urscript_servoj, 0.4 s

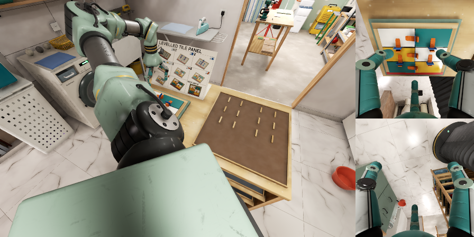R joints -9 101 12 115 -113 106 83, 345 -476 268, 0 0 -100, 0 100 0, 142, tips 0 -82 147, 71 41 147, -71 41 147. L joints 51 113 -78 77 -94 83 -78, 147 750 195, 0 0 -100, 96 -29 0, 100, tips 0 58 147, 50 -29 147, -50 -29 147. Torso joints 492. Base. Head 71 50. Camera 48 74 644, 21 61 -76, 95 -33 0
servoj([-0.1511, 1.7666, 0.2019, 1.9995, -1.9635, 1.8580, 1.4405]) # right
rq_move(0) # right
set_thumb([0.000, -0.082, 0.147]) # right
set_index([0.071, 0.041, 0.147]) # right
set_middle([-0.071, 0.041, 0.147]) # right
servoj([0.8974, 1.9758, -1.3605, 1.3515, -1.6385, 1.4561, -1.3662]) # left
rq_move(76) # left
set_thumb([0.000, 0.058, 0.147]) # left
set_index([0.050, -0.029, 0.147]) # left
set_middle([-0.050, -0.029, 0.147]) # left
set_torso([0.492])
set_base([0.000, 0.000, 0.0000])
set_head([1.2386, 0.8698])

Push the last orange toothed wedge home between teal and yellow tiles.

halt
